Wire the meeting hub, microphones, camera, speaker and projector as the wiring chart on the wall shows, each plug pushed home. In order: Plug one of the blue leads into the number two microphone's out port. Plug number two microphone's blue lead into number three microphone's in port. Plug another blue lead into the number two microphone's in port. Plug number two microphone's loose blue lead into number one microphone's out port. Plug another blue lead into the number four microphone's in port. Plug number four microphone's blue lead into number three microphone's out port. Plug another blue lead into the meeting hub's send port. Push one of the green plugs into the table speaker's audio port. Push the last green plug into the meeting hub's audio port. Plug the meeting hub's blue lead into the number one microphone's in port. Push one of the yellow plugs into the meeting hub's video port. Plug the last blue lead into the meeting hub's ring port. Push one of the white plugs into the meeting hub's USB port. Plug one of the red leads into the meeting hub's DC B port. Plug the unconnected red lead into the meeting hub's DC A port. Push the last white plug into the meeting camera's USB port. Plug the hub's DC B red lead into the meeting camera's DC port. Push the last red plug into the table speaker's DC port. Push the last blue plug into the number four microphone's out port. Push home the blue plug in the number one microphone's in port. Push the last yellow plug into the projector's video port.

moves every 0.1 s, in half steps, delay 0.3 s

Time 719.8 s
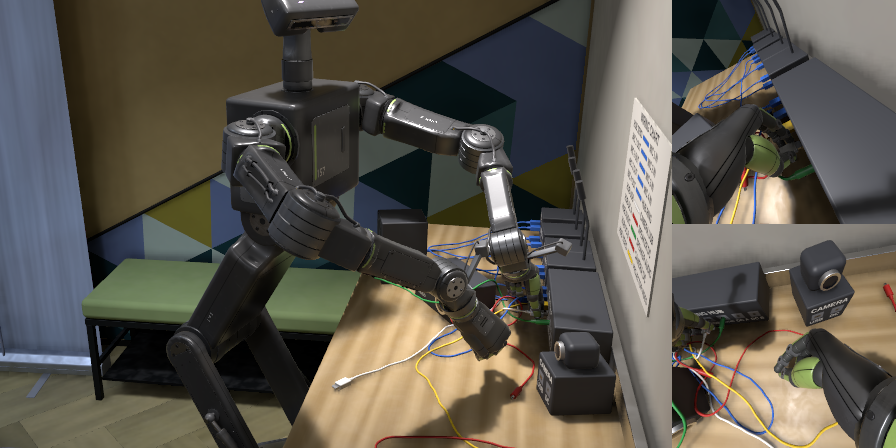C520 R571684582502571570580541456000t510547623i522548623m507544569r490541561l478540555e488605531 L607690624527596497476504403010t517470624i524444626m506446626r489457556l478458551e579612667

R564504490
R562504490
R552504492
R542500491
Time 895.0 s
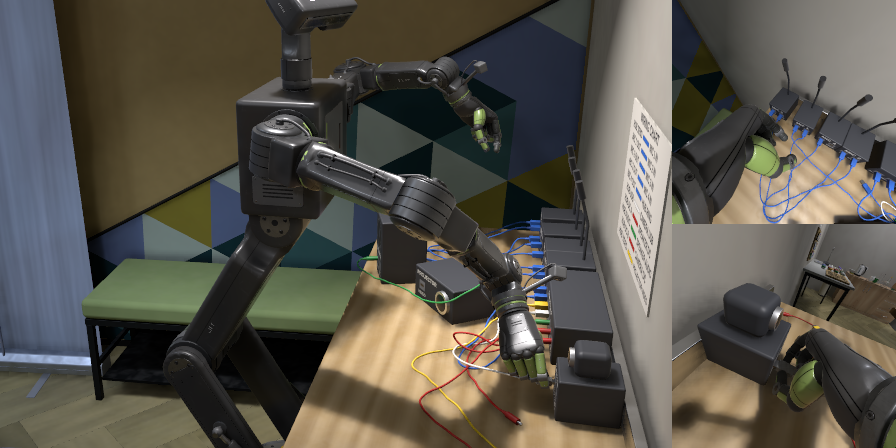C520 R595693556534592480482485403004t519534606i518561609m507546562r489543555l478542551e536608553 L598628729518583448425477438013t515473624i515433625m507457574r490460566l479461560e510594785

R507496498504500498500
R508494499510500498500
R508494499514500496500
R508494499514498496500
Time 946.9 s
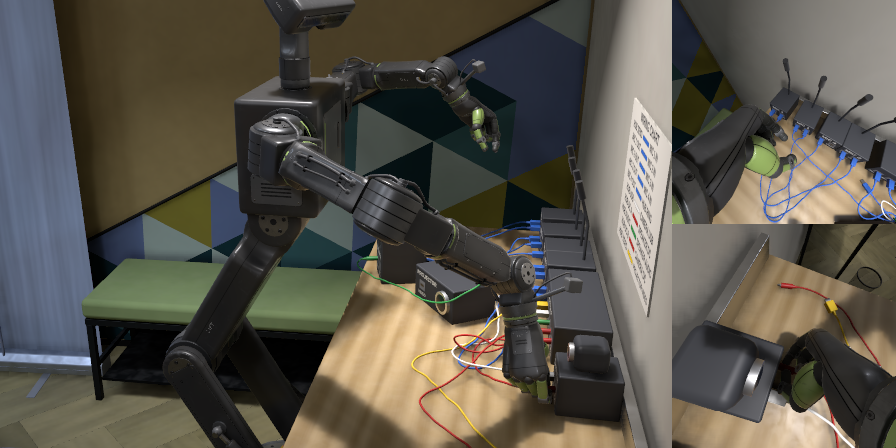C520 R595693551542588523475536410000t514538605i518557608m506545562r490544555l478542551e521604538 L597628729519583448425477438013t515473624i515433625m507457574r490460566l479461560e510594785

R503500497501488498500t502509495i502489495
R498498499500488500500t500499500i500501500
R497498500500490500500t500497500i500503500
R497500503t500495500i500505500
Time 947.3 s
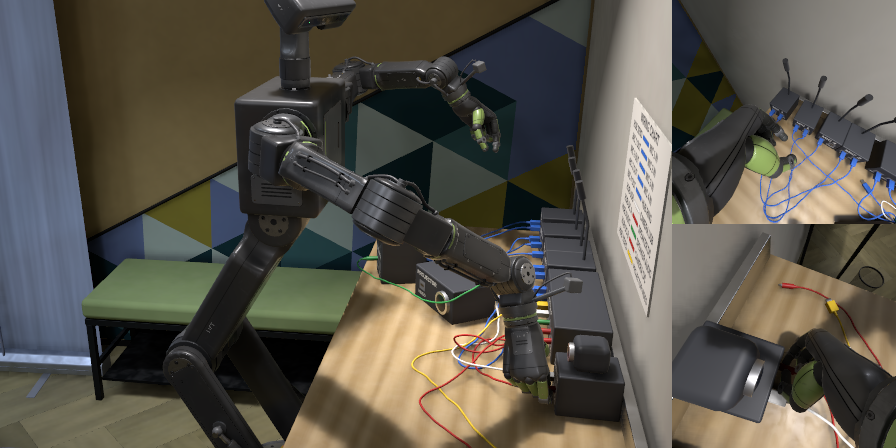C520 R595693550542587524477536410000t514538605i518557608m506545562r490544555l478542551e521604537 L597628729519583448425477438013t515473624i515433625m507457574r490460566l479461560e510594785

Rt502494501i499505499m500499505r500498504l501498504
Rt503496501i499504499m500499506r500497506l500499503
Rt503499501i500501500m500501507r500498507l501498506
R487498499m500500506
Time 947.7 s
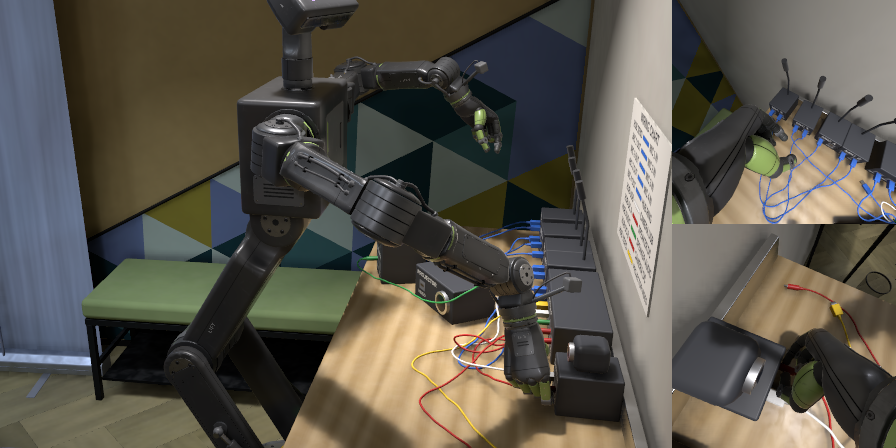C520 R595693551541587527482536409004t514533605i518561608m506545563r490544555l478542551e519603536 L598628729518583448425477437013t515473624i515433625m507457574r490460566l479461560e510594785

R480496501i500499500m500500505r500501503l500500502
R477496502m500499504r500500502l500500502
R478496504m500500502r500500502
R478498504l501499503
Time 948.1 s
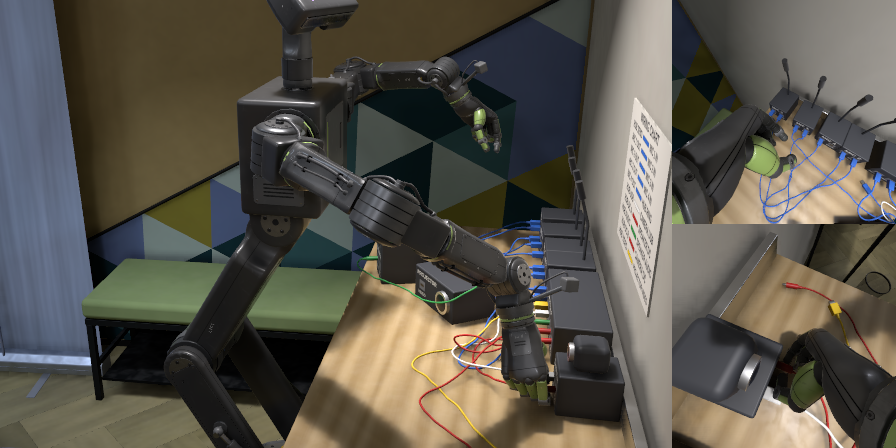C520 R594693551541587527482536409007t517531606i518563608m506544571r490541563l478539557e519603536 L598628729518583448425477437013t515473624i515433625m507457574r490460566l479461560e510594785

R482498503r500499501l501500501
R487498499r500499501l501500501e497492497
hold
hold
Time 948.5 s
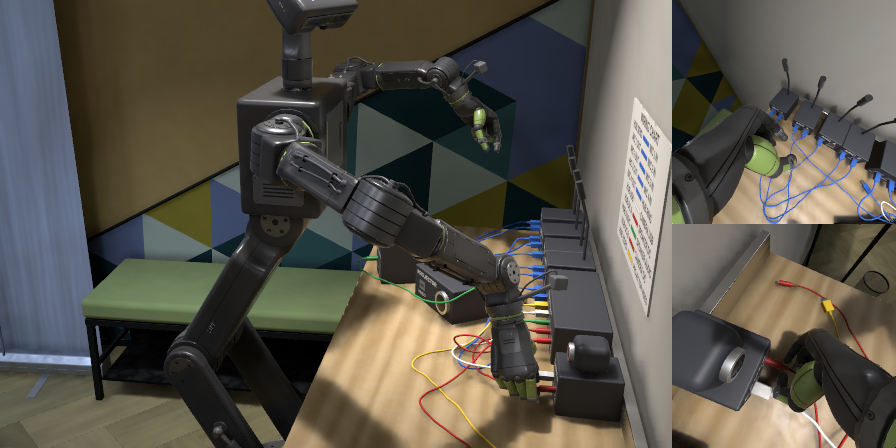C520 R589692552541587527482536409007t517531606i518563608m506544574r490541565l478539559e516602534 L598628729518583448425477437013t515473624i515433625m507457574r490460566l479461560e510594785

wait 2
Lt500501500i500498500m500500501
Lt500509502i500489502m499499512
Lt500523502i504475502m498490532
Lt500533499i507471500m497463546
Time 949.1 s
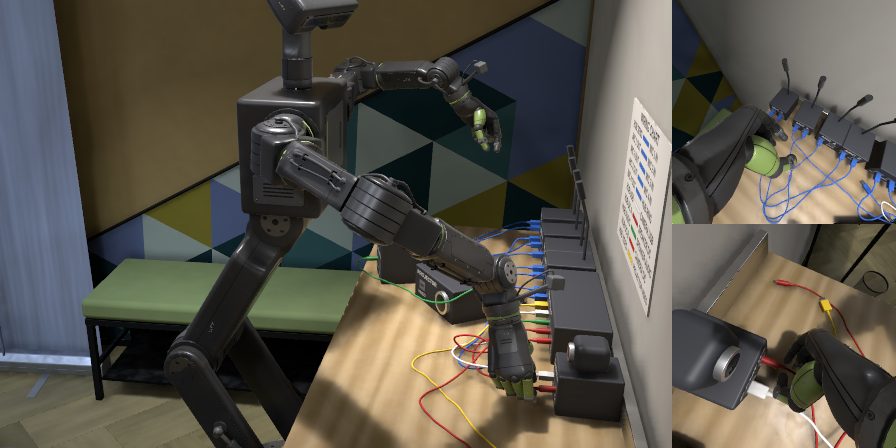C520 R589692552541587527482536409007t517531606i518563608m506544574r490540566l479539559e516601533 L598628729518583448425477437013t515473624i515433625m507457574r490460566l479461560e510594785

Lt500530496i506474497m500446537
Lt500519496i506484496m502453518
Lt500508498i503492498m502470503
Lm501486500
